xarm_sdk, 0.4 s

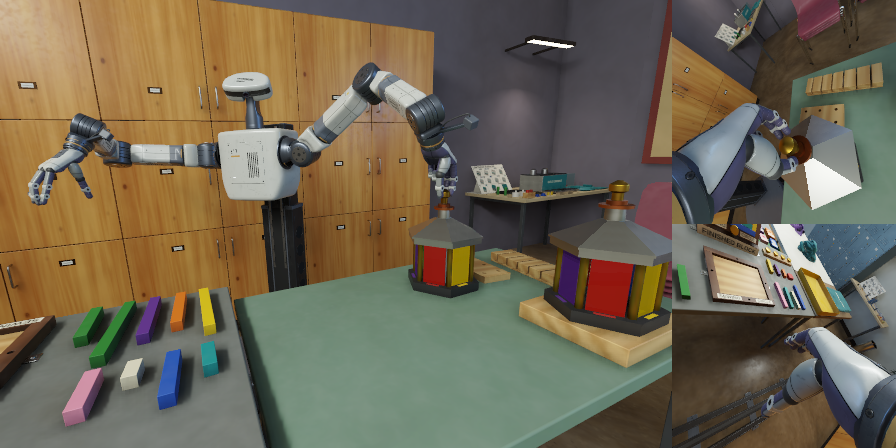R 601 -271 282, 0 0 -100, 100 0 0, 96, tips 15 -12 123, 21 106 124, 4 106 125, -13 107 122, -28 104 102. L 261 729 263, 0 0 -100, 95 -32 0, 37, tips 15 -21 124, 24 -72 125, 6 -73 126, -10 -40 66, -22 -39 60. Base. Camera 1164 759 368, -91 -35 -21, -35 94 -4
right.set_servo_cartesian([601.3, -270.9, 282.3, -180.0, 0.0, 90.0])
right.set_gripper_position(850)
right.move_thumb(15.0, -12.0, 123.1)
right.move_index(21.1, 105.6, 124.2)
right.move_middle(4.0, 106.3, 125.3)
right.move_ring(-12.5, 106.7, 121.6)
right.move_little(-28.1, 104.4, 102.2)
left.set_servo_cartesian([260.6, 728.6, 263.2, 179.9, 0.2, 71.6])
left.set_gripper_position(324)
left.move_thumb(14.9, -21.0, 124.4)
left.move_index(23.5, -72.2, 125.2)
left.move_middle(6.4, -73.0, 125.6)
left.move_ring(-10.1, -40.4, 66.0)
left.move_little(-21.7, -39.2, 59.7)
base.move(0.0, 0.0, 0.0)

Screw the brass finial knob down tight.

right.set_servo_cartesian([601.1, -270.5, 282.6, -180.0, 0.0, 90.0])
left.set_servo_cartesian([259.7, 729.7, 263.3, 179.7, 0.3, 113.5])
left.set_gripper_position(323)
left.move_thumb(14.8, -20.9, 124.4)
left.move_index(23.3, -72.9, 125.8)
left.move_middle(6.3, -72.9, 125.7)
left.move_ring(-10.1, -40.6, 65.7)
left.move_little(-21.5, -39.2, 59.7)
base.move(-0.1, 0.1, 0.0)
